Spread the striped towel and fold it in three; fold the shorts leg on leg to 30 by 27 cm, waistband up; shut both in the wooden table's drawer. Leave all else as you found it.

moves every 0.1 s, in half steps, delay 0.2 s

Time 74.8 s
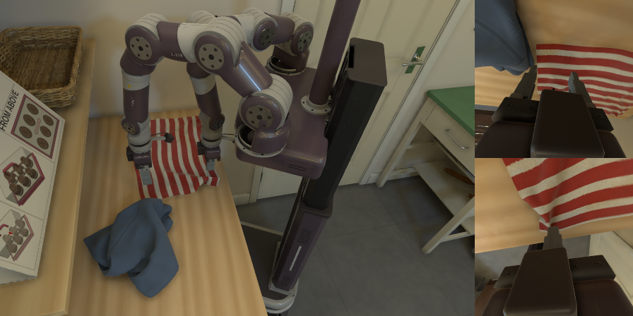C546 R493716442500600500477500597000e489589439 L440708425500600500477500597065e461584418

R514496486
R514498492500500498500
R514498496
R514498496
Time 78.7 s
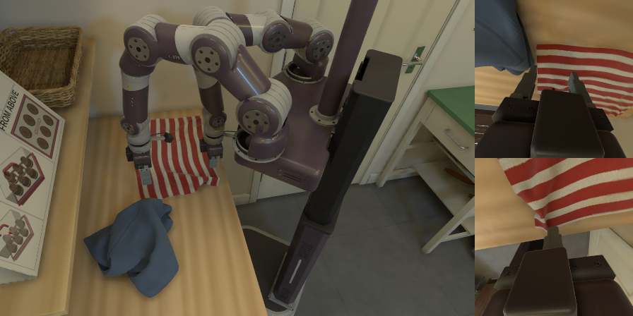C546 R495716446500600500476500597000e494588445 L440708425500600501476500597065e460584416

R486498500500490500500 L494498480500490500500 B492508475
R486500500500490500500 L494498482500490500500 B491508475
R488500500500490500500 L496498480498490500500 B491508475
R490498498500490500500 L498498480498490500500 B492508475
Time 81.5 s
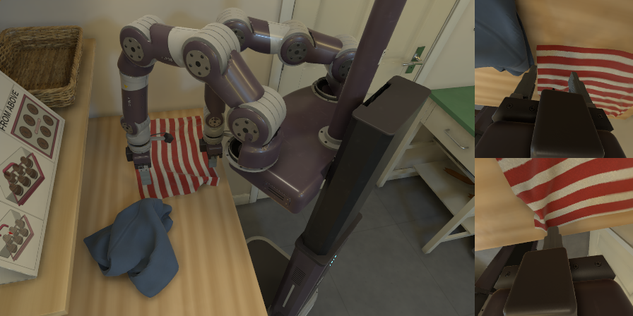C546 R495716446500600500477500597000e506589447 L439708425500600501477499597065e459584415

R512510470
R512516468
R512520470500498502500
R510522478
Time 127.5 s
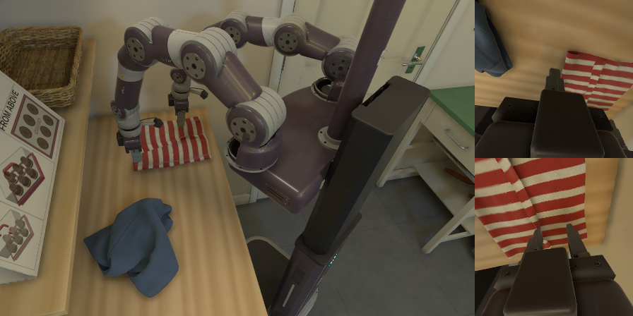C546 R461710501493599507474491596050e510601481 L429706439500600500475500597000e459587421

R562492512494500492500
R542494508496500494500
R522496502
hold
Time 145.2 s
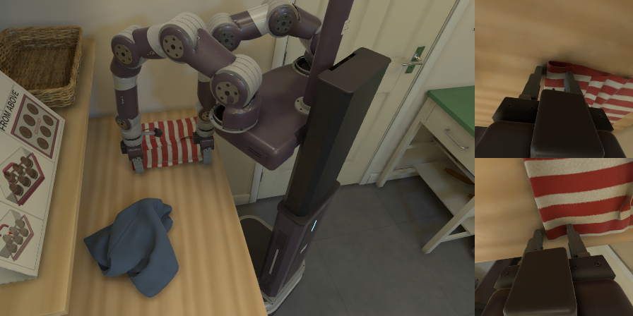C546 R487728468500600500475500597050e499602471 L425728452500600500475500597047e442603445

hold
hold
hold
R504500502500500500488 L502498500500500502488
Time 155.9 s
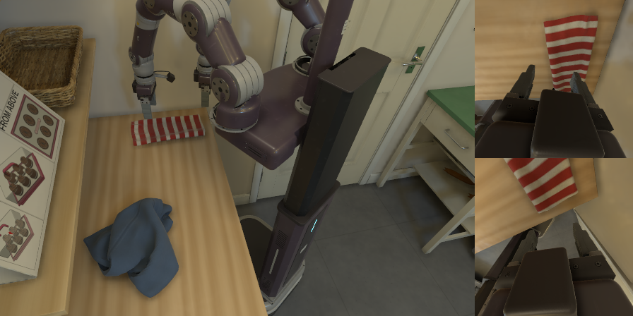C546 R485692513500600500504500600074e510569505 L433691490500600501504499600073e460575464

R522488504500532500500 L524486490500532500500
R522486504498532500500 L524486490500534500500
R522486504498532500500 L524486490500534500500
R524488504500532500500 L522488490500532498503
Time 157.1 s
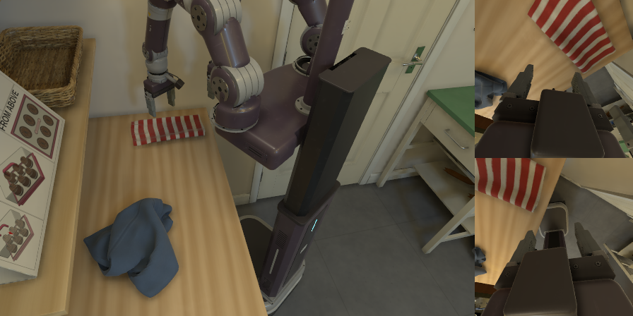C546 R497684515500600500566500576080e518560507 L445685485500600500565500576079e468565461

hold
hold
hold
B500501505
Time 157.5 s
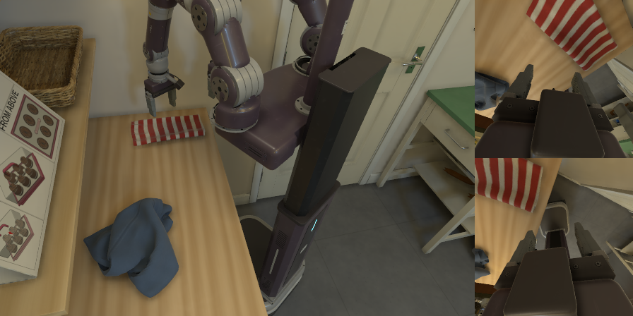C546 R497684515500600500568500574080e518560508 L446684484500600500567500574079e468565461

B498502514
B497503524
B495504533
B494505542
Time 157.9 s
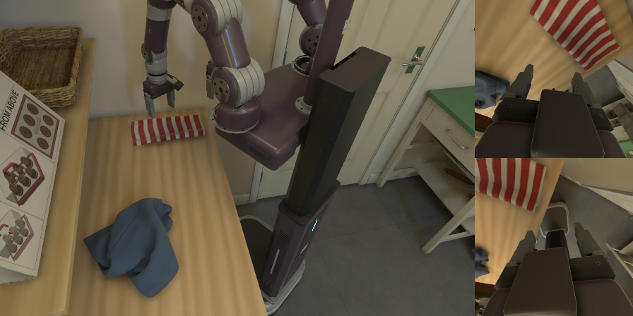C546 R496684514500600500566500575080e517560506 L445684481500600500565500576079e467565459

B493506551
B492507559
B491508565
B490509572
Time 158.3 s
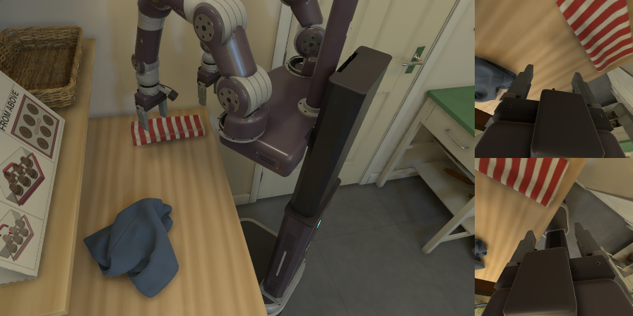C546 R487684502500600500555500583080e510560499 L441684463500600500555500584079e467565445

B490510577
B489510580
B488510582
B488510583
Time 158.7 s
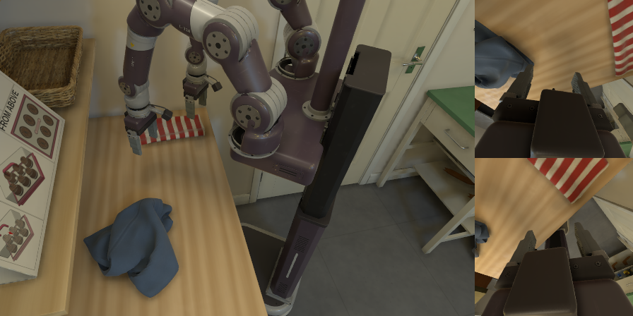C546 R476684481500600500536500593080e500560483 L440684433500600500536500593079e468565422

B489510583
B489510582
B489510579
B489509576
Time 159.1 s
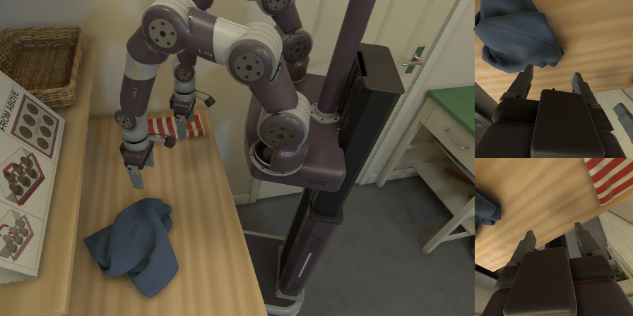C546 R470684455500600500512500599080e492560463 L446684400500600500512500599079e476565396

B490508571
B491508564
B492507557
B493506548
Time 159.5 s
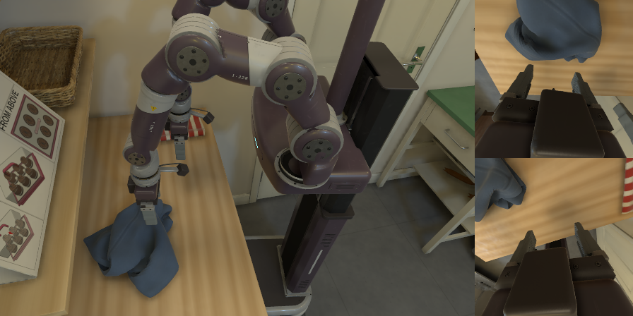C546 R470684431500600500491500600080e490560443 L459684372500600500490500600079e489565375

B495505539
B496504531
B497503521
B499501511
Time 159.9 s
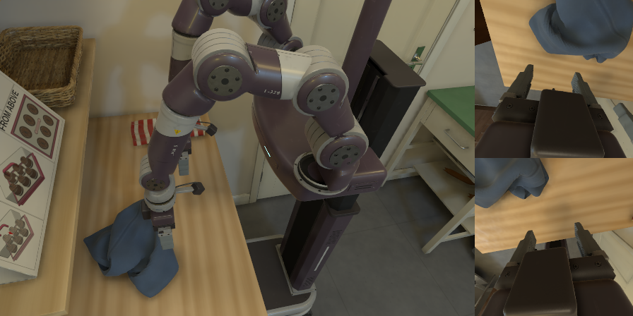C546 R473684417500600500477500597080e491560430 L469684357500600500477500597079e500565362

hold
hold
hold
hold
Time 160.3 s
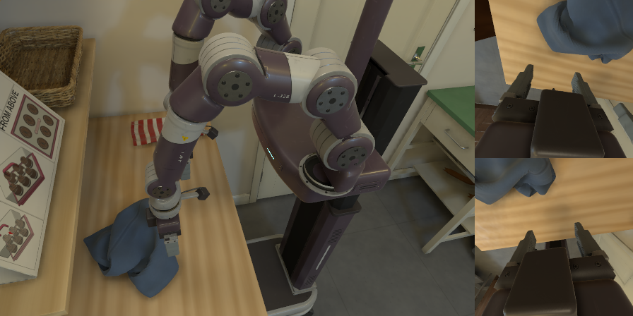C546 R474684414500600500474500597080e491560427 L472684353500600500474500597079e504565359

hold
R502502500498500502500 L504504504500502504500
R500510502496498504500 L504510508498502506500
R498518504494496508500 L508516512498504510500
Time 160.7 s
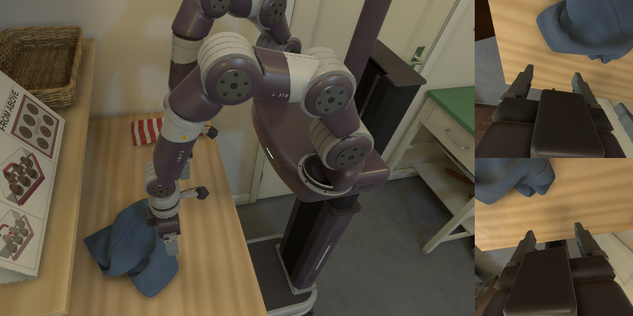C546 R473684414500600500475500597080e491560427 L472684354500600500474500597079e504565359

R498522506494494510497 L510524518498506514500
R498526504492494514500e482518492 L510530522498506518500
R498530504490494516500e478524488 L512534522496506520497
R494532506490494516500e476528492 L512536522496506520500
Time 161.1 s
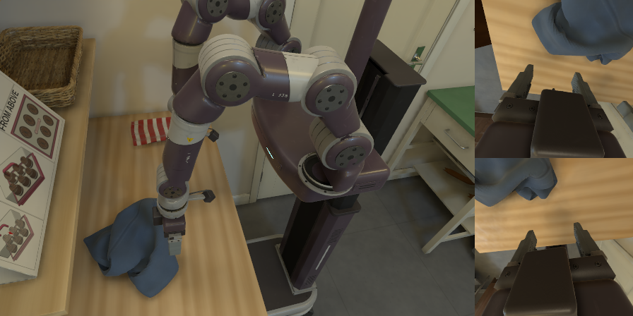C546 R473688414494600496471502596077e490562427 L473689357491600499478499598079e504566361

R494534506490492516500 L512536524496508522500
R496532506490492518500 L512534526498508522500
R496532506490492518496 L514534526498506522497
R498532506492494518500 L514536524498506522500e484546514
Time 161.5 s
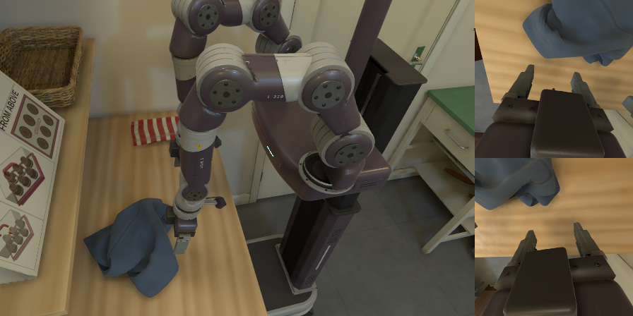C546 R471696415483598488466506594077e485569425 L475697361476597497483499599076e502572364

R496532504492494518500 L512536522498506522500
R496532504492492518500 L510536524500508522500
R494532504492492518500 L512536524500508522500
R496530504494494518500 L514534522500506520500
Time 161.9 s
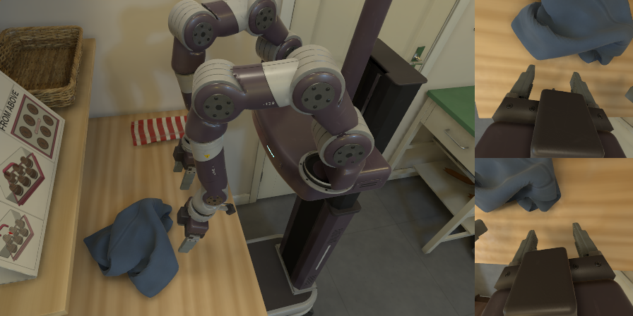C546 R470703416472594481460507592073e483578424 L477705366462592498488497599073e499581367

R498526504494496514497 L510526518500504518497
R500518504496496510500 L508520514500504514500
R500512504496496508500 L506514510500504510500
hold
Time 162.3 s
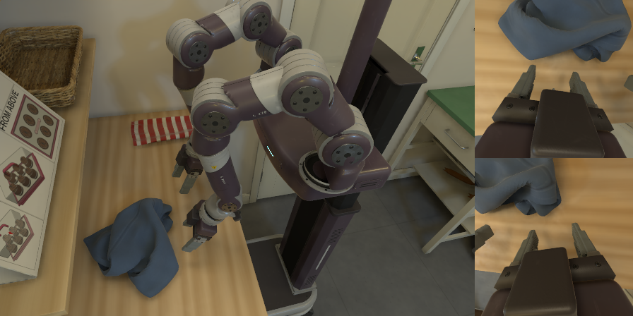C546 R469709417463590476456506589070e481588424 L479711370449586500492496600070e499592370

R502502500500500502500 L504502502
hold
R502498500
hold
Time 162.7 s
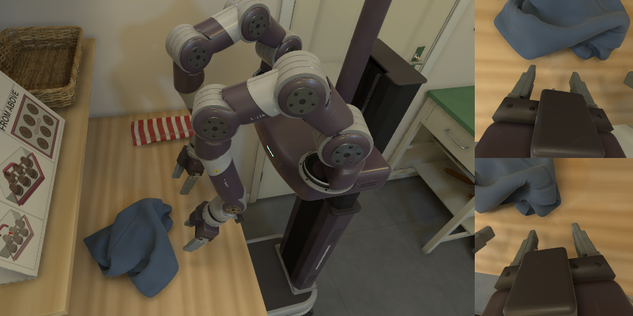C546 R469711417461588474454505589070e480591424 L479713371447585501494495600070e499596371

hold
R502498500 L500498500
hold
hold
L502500500
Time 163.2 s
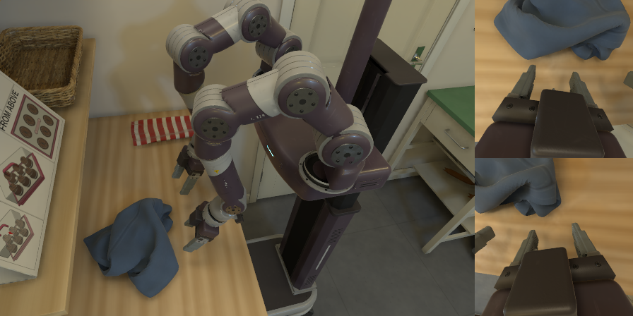C546 R469710417461588474454505589070e480591424 L479713371447585501494495600070e499596371

hold
hold
R494498496498502500497 L504498498
R486498492498502500493 L508496494498500500500
R478500488498504500500 L510496492
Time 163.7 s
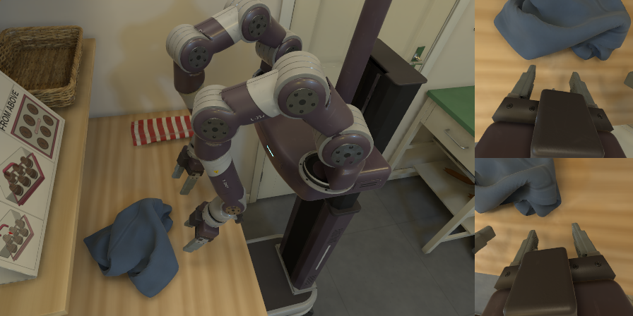C546 R469710417461588475454505589070e480591424 L479713371447585501494495600070e499596371

R472500486498506498493 L512494490498500500500
R466498482498508498500 L512494488498498500500
R464500482498508498493 L512494488498498500500
R468502484496508498500 L512496490496500500500
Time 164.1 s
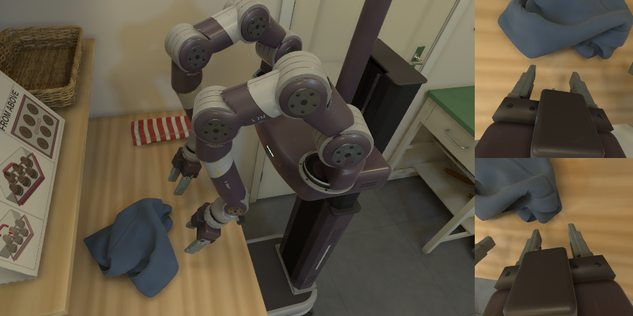C546 R464711414460588474457507590056e479591424 L481713369447585500494496600070e499596369

R472502486496508498500 L508498494
R476504490 L504498498
R478508492498504500500
R482514494498506500500
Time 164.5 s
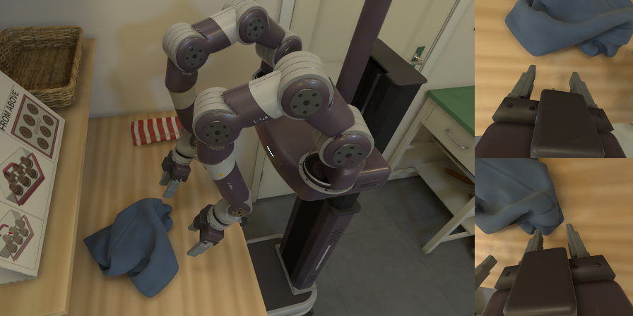C546 R457711411460588475463510592049e478591424 L483712367447585498493498600070e499595368

R484516492
R488518494498504500500
R490518496498504498500
R492518498
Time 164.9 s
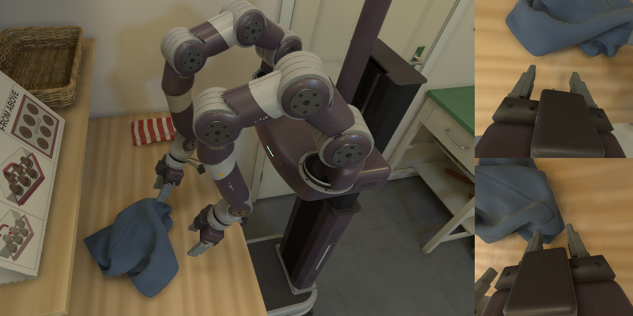C546 R453714409460588475466511593049e477594424 L483712367447585498493499600070e500595368

R492514498
R496514498
R496512496
R498512498
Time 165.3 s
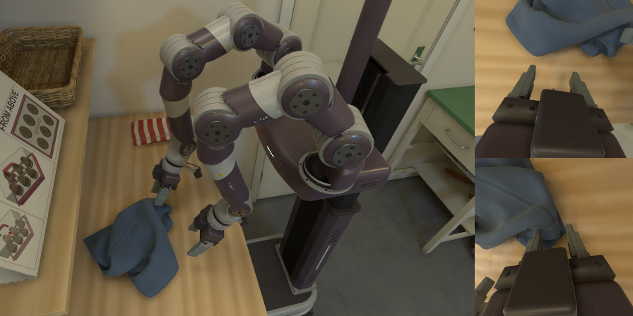C546 R450719408461588475468512594049e476598424 L483712367447585498493499600070e500595368

R498510498
R500508500
R502504502
hold
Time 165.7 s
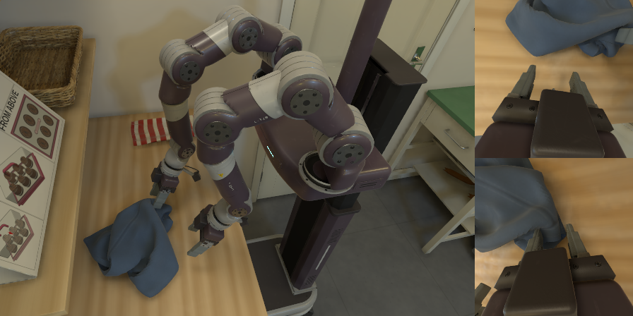C546 R449721408460588475468512594049e476601424 L483712367447585498493499600070e500595368

R502500500
hold
hold
R500498500500500502487
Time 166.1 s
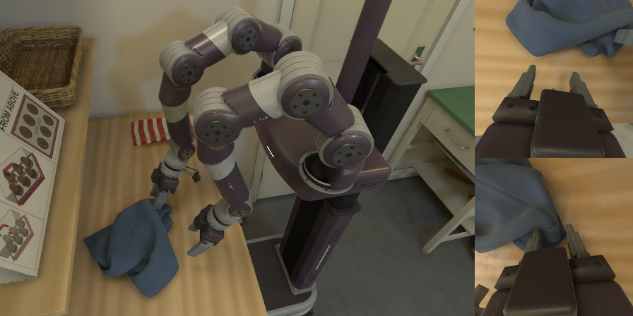C546 R449722408460588475468512594049e475602424 L483712367447585498493499600070e500595368

hold
R502498502
hold
hold
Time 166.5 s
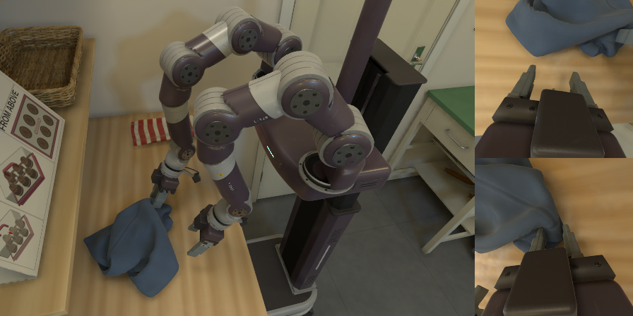C546 R449722408460588475467512594036e476602424 L483712367447585498493499600070e500595368

R502498500500502500488
hold
R500498500500500500500
hold
hold
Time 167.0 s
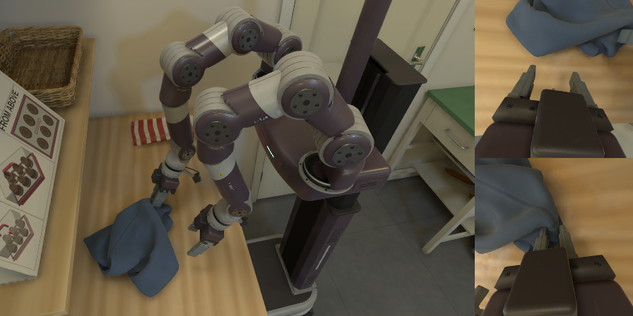C546 R449722408460588476468512594024e476602424 L483712367447585498493499600070e500595368

hold
R502502500500500500493
R500504500
hold
hold
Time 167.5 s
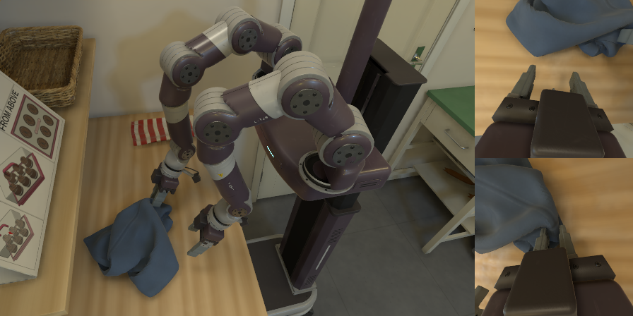C546 R449723407460588475468512594022e476602424 L483712367447585498493499600070e500595368

hold
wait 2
R502498500500500500493
hold
hold
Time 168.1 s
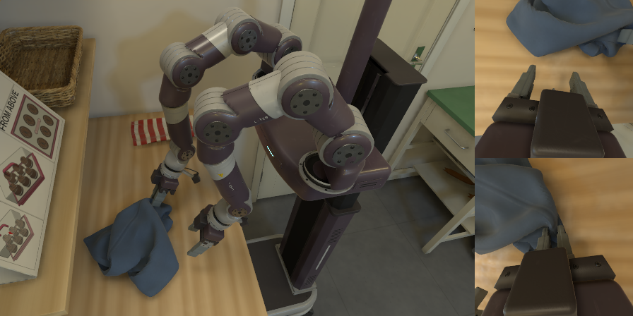C546 R449723407460588475468512594016e476602424 L483712367447585498493499600070e500595368

hold
R502500502500500500495
R502500502500500500495
hold
hold
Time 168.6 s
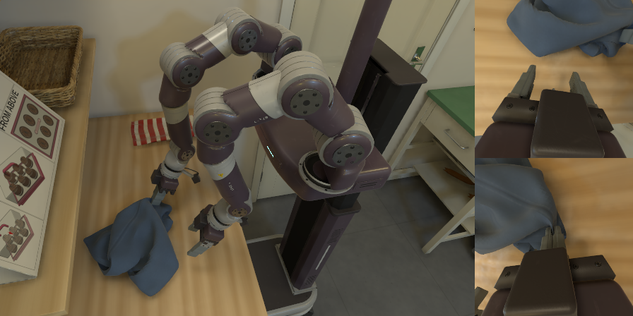C546 R449723407460588475468512594005e476602424 L483712367447585498493499600070e500595368

hold
R500498500500500500490
hold
hold
R502498502
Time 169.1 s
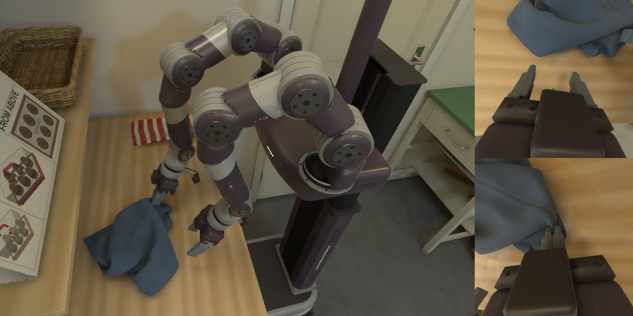C546 R449723407460588475468512594004e476603424 L483712367447585498493499600070e500595368

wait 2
R504494500 L506498498500498500500
R506486500 L508496494
R510478498 L512492488498496498500
R512472498 L514492486498496496500
R514466498498500500500 L518490484498496496500
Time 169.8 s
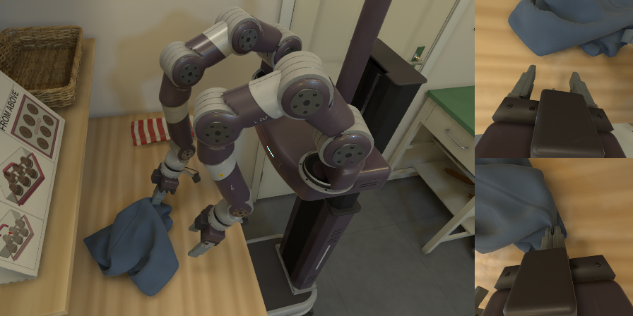C546 R449722407460588475468512594004e476601424 L483712366447585497492498600070e500595367

R516462498 L516488482498496496500
R518462498 L514488482498494496500
R520462500498498498500 L512490484
R522462500 L510490484500496496500
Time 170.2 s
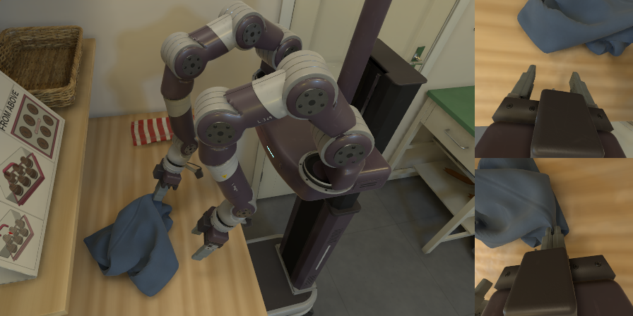C546 R452715407460588475468512594004e478595423 L486710363450586495489500599070e500593364

R522462502 L510488484500496496500
R522464502 L508488486498496496500
R524464502498500500500 L508488486498496496500
R526466502 L508490488500494496500
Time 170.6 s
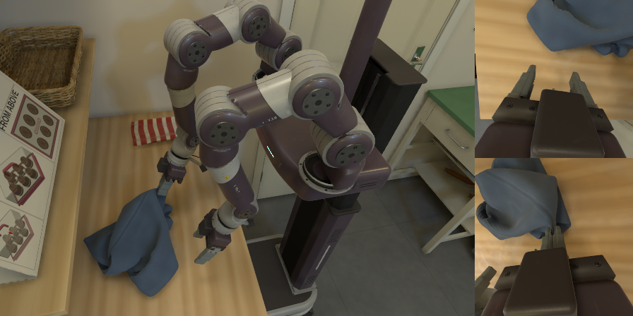C546 R456707407461588474467513594004e480587423 L488708359452588493486501599070e501590361

R526466504498500498500 L508490490500494496500
R524468504 L506490490500496496500
R522472504 L504490492
R518480504498498500500 L504492496500498498500
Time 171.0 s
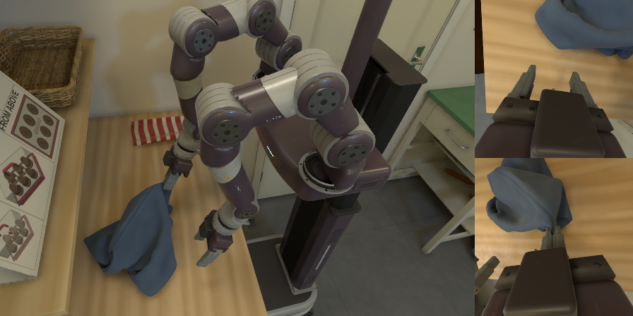C546 R461700407461588473468514594004e484580423 L490706356455589491483502598070e502587359

R512486504 L504494498
R506492502
hold
hold
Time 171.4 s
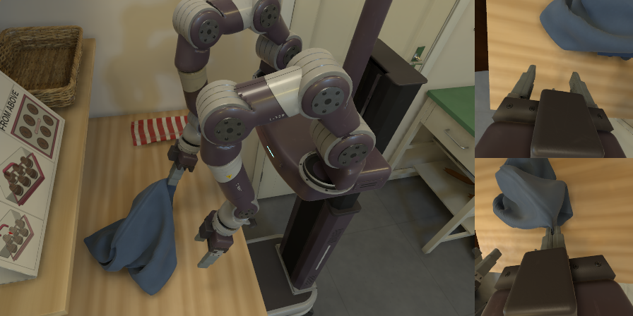C546 R465696407462588472467515593004e486575423 L490704355457590490481502598070e503585358

hold
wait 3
R500490498 L502494498498500500500
R498478496 L504490492496502498500
R496464490498500502500 L506486486494506498500
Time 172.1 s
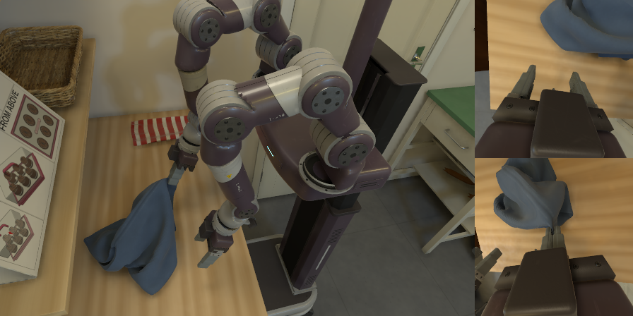C546 R465696407462588472467515593004e486575423 L490704355457590490481502598070e503585357

R494454486496500502500 L508482482494508498500
R492444484496500502500 L508476478492510498500
R492440482496500502500 L508474476490512496500
R490436482496498502500 L508474476490512496500
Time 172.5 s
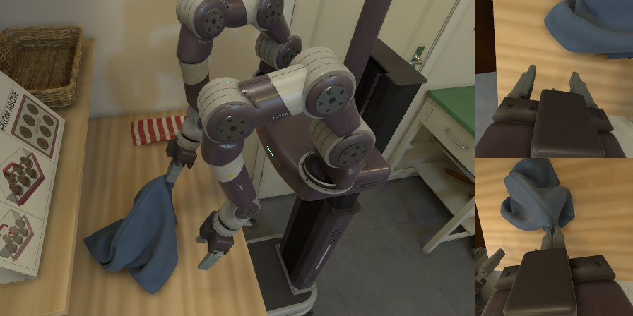C546 R463689405461588471467516593004e488569424 L491702352458590489485505599070e504582355

R490434482496498502500 L508474478490512496500
R492436484496500502500 L506474478490512496500
R492434486496500504500 L506474480490512496500
R492434488496500504500 L504474482490510498500
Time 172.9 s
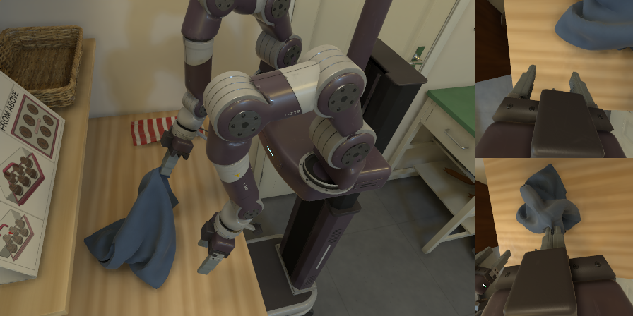C546 R461676401460586469466518592004e494558427 L492696346459590486494513599070e507576351

R492434488494498504500 L506474486490510498500
R490434488494498506500 L506476488492510496500
R490432490494498508500 L504476488492510496500
R492432490494498510500 L502474488494510498500
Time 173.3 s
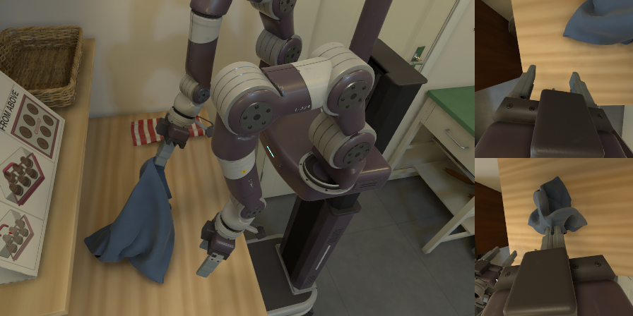C546 R459663398458584466465520592004e501548432 L493691342459590483503520598070e510571349

R492432490494498510500 L504474488494508498500
R492430490494498510500 L504476488494508498500
R492430492494498508500 L502476490492510498500
R494430492492498508500 L502476490492510498500
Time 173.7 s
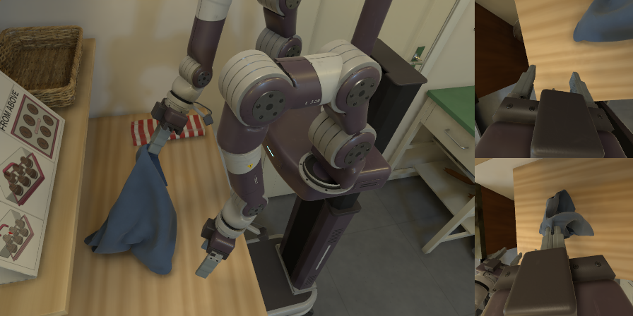C546 R457649396454580462463521590004e508540438 L493686339460590482510524597070e514565348

R492430492492498510500 L502476490494510498500
R494430492494498510500 L502478492494508498500
R494432492494498510500 L502478494494508498500
R496430494494498510500 L502478494494510498500
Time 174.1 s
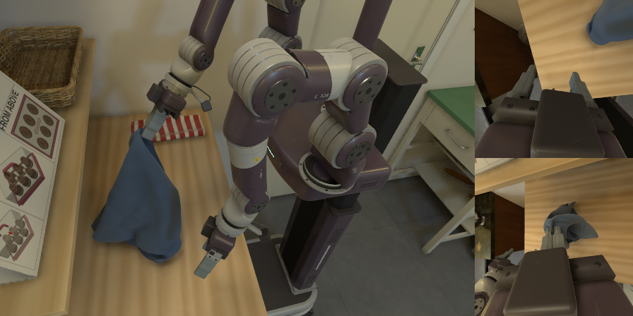C546 R455634394449575458460523589004e516535444 L494681337460589480518529594070e517560348

R496430496492498510500 L502480494494510498500
R496430496492498510500 L500480494494508498500
R496430494492498512500 L500480496494508498500
R498428494492498514500 L502482496494508498500
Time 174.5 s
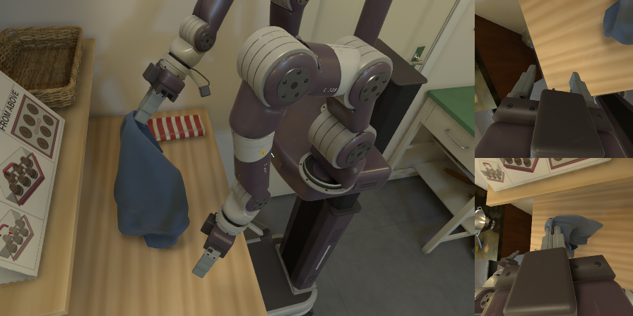C546 R453620392445570454458524587004e524531450 L494677335460589479524532591070e520556349

R498428494492498514500e526484522 L502482496496508498500e508494502
R498428496492498512500 L502482496496508498500
R498428496492498512500 L500482496496508498500
R496430496492498514500 L502484498496508498500
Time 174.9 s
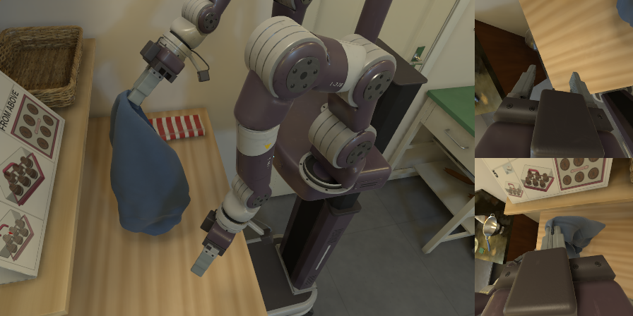C546 R452606391440563450455524586004e530528455 L493673334460589478530536588070e522553349

R496428496492498514500 L500482498494508500500
R498428498492498514500 L500484498494508500500
R500430498492498512500 L500486498496508498500
R500434498492498512500 L500486498496506498500
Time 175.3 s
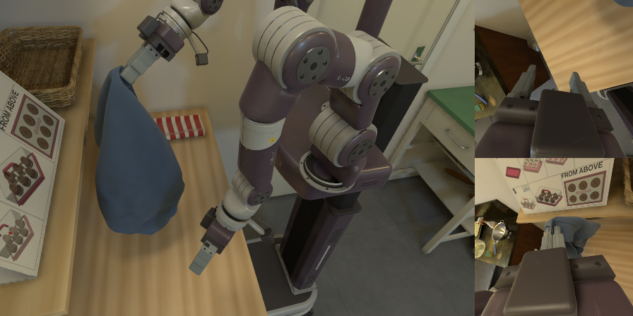C546 R451591389435554446451525584004e535526459 L493670333459589477536538585070e524550350

R500444498494498510500 L500488500496506498500
R502456498496498508500 L502492500
R502468500496498506500 L502494500498502500500
hold
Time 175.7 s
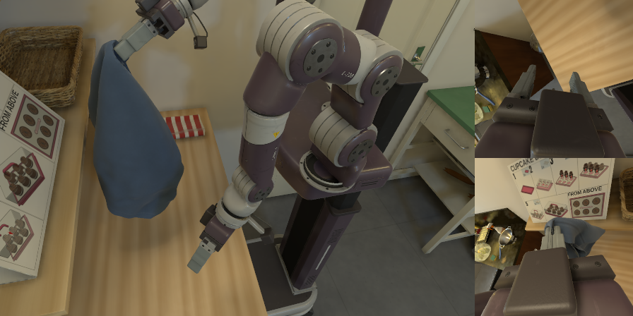C546 R450578389432547444449524582004e540526463 L493667333459588477541540582070e526548351

R502494502
hold
hold
hold
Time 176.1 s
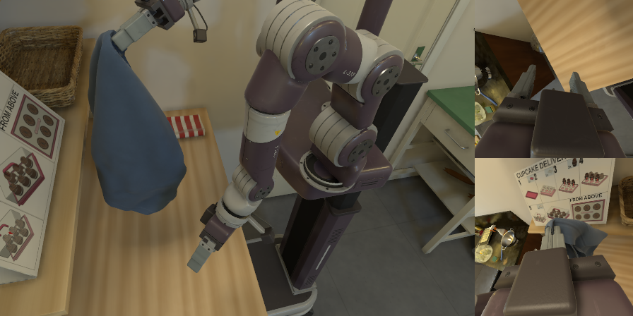C546 R450574389431544443448524582004e541525464 L493667332459588476542541581070e527548351

hold
hold
hold
hold
